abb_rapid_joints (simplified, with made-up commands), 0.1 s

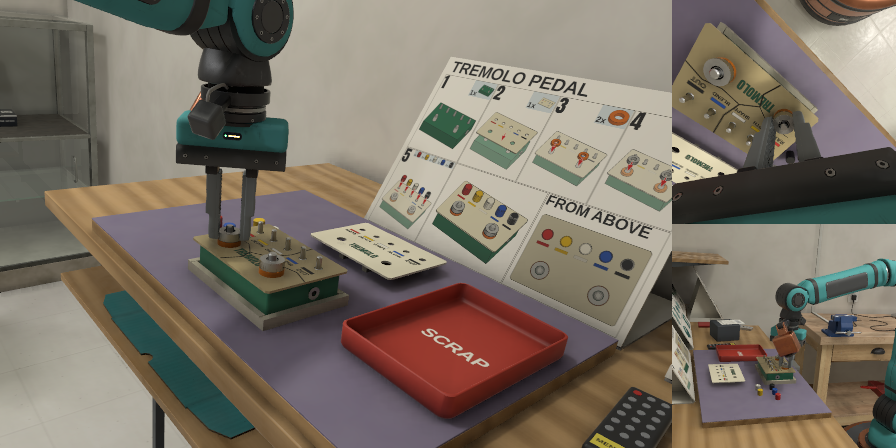R joints -19 -3 107 0 76 -44, 587 185 79, 0 0 -100, -89 45 0, 22. Camera 354 -377 312, 52 78 -34, 85 -52 11
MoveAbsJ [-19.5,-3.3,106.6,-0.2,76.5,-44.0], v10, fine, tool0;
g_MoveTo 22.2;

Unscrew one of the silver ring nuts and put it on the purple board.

MoveAbsJ [-19.5,-3.3,106.6,-0.2,76.4,-76.0], v10, fine, tool0;
g_MoveTo 0.4;
